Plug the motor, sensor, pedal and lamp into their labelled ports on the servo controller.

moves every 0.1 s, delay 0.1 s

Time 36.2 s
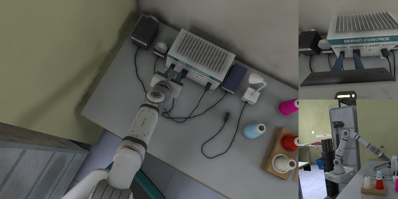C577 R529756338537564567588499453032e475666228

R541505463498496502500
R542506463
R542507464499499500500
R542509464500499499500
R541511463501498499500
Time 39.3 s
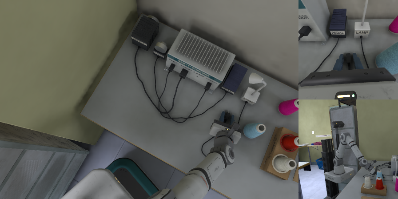C577 R581778301531562573592500461029e507676224

R500500500
hold
hold
hold
R499490500
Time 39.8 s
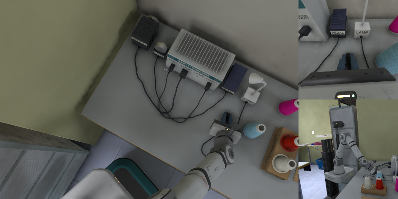C577 R581779301530562572592500461013e507676224

R496478501
R487467507
R477463514500502500500
R466469521500503500500
R459479526501504500500
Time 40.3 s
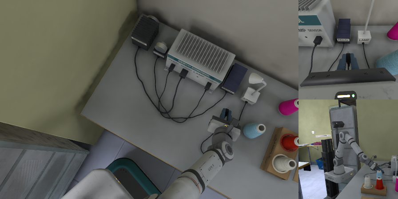C577 R574765305532562572591500459013e494669220

R457488529501504500500
R457491529501504500500
R462495525500503500500
R469499520500502500500
R477503515500502501500
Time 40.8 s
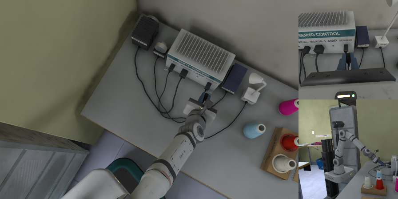C577 R552759320537561570588499453013e482666222

R482505513
R486505512501501500500
R489505512501501500500
R494505512500501500500
R497505513500501500500
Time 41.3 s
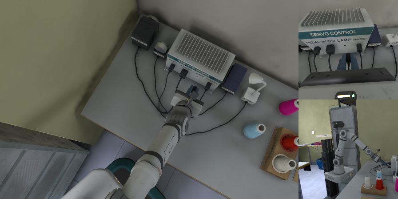C577 R544761327539561569587500451013e481667226

R500505512
R503503509
R503502505
hold
hold
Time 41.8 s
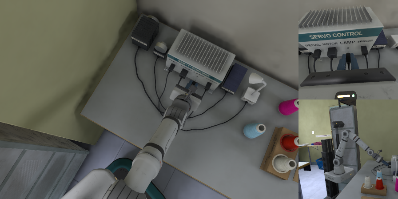C577 R545764331540561569587500450013e483668230

R500499500
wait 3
R501499501
R502499502
R503500504
R504500504
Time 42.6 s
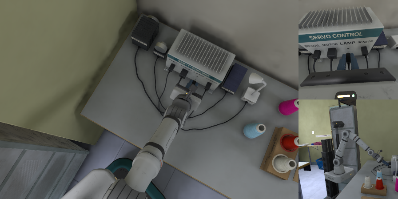C577 R545763332540561569587500450013e483669231

R503500504
R503500504
R502500505
R503499505
R503499505
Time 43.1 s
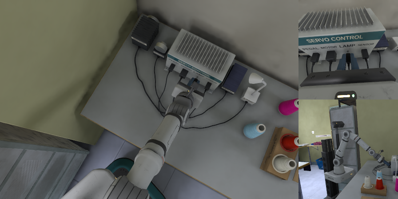C577 R547764335540561569587500450013e484670232

R503499505
R503499506
R504499506
R505499508
R506499509
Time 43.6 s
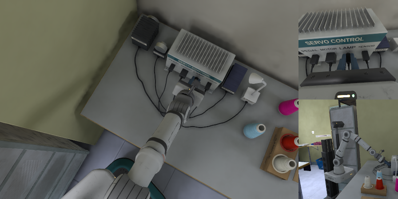C577 R547764336539562568587500450013e485670234

R505499508
R503499504
hold
hold
R502499503501500499515
R501499502
